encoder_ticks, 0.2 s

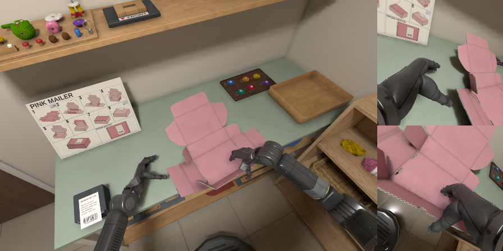R joints 25 30 -33 106 33 -83 26, 439 -156 850, -21 4 -98, 95 24 -19, 96, tips 15 -12 123, 21 106 124, 4 106 126, -13 107 121, -28 104 102. L joints 21 44 -35 87 74 -22 40, 541 199 872, 22 -82 -53, -97 -26 1, 96, tips 15 10 124, 21 -104 125, 4 -104 126, -12 -105 122, -28 -103 103. Torso joints 353. Base. Camera 169 130 1640, 58 -13 -80, -28 -96 -4
2335,2389,1669,3257,2422,1101,2349,96,15,-12,123,21,106,124,4,106,126,-13,107,121,-28,104,102,2291,2544,1648,3042,2895,1802,2498,96,15,10,124,21,-104,125,4,-104,126,-12,-105,122,-28,-103,103,353,0,0,2048

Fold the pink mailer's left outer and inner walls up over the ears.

2329,2388,1665,3247,2420,1113,2344,96,15,-12,123,21,106,124,4,107,126,-12,107,121,-28,105,102,2297,2525,1623,3024,2925,1847,2461,96,15,10,124,21,-104,125,4,-104,126,-12,-105,122,-28,-102,103,354,0,0,2048
